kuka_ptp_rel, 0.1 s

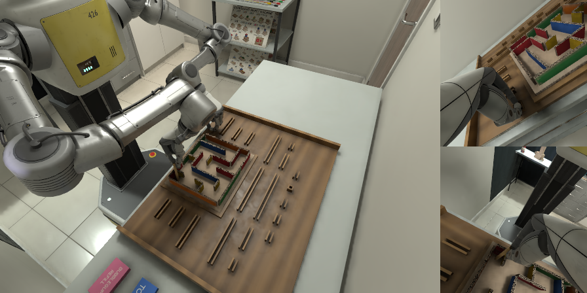R joints 73 38 -76 109 105 -98 -91, 493 -111 86, 16 -21 -96, -99 -2 -16, 0, tips 17 44 134, 18 57 136, 7 49 68, -11 47 60. L joints 37 49 -76 136 9 -91 91, 474 138 29, 0 0 -100, -100 0 0, 2, tips 16 -37 134, 17 -63 135, 7 -47 76, -11 -43 68. Torso joints 725. Base. Camera 865 -427 698, -35 55 -76, 86 50 -3

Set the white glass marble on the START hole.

R: PTP_REL {A1 -0.49, A2 0.44, A3 0.73, A4 -0.87, A5 1.06, A6 -0.02, A7 -1.87}
R: GRIP(0.2)
L: PTP_REL {A1 0.02, A2 -0.03, A3 0.00, A4 0.03, A5 0.01, A6 -0.07, A7 0.01}
L: GRIP(0.0)
L: SET_middle({middle_x 0.1, middle_y -0.1, middle_z -1.7})
